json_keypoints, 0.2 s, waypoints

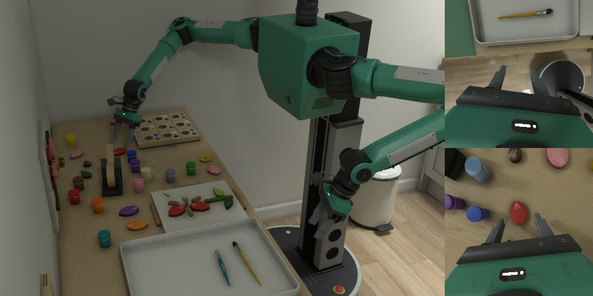R 641 -350 50, 38 19 -90, 46 -89 0, 66. L 295 512 123, 39 -14 -91, -34 -94 0, 56. Base. Camera 957 1387 936, -35 -81 -47, -92 40 1
{"right": {"points": [594.9, -373.7, 158.1, 621.3, -312.3, 49.6, 660.4, -388.5, 49.8]}, "left": {"points": [247.8, 529.1, 232.0, 282.4, 476.6, 123.0, 307.8, 548.0, 123.0]}, "base": [0.0, 0.0, 0.000]}

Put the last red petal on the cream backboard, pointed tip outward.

{"right": {"points": [603.7, -368.8, 133.7, 629.6, -307.2, 25.3, 669.3, -383.2, 25.5]}, "left": {"points": [248.0, 529.1, 232.0, 282.6, 476.7, 122.9, 308.0, 548.0, 123.0]}, "base": [0.1, 0.0, 0.000]}
